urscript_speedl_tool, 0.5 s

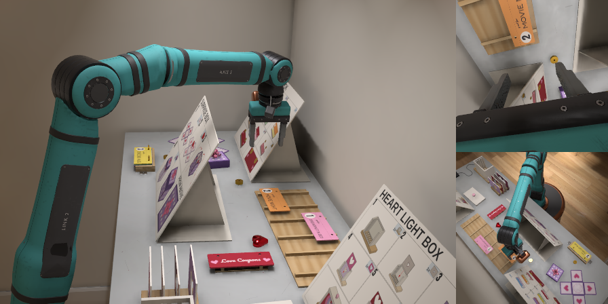R 130 562 1555, -2 99 13, -99 0 -15, 75. Base. Camera 727, 1 36 93, 100 -3 0

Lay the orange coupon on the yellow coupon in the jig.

speedl(in_tool([0.124, -0.022, 0.111, 0.00, -0.02, 0.00]), a=5)
rq_move(81)
set_base([0.000, 0.000, 0.000])
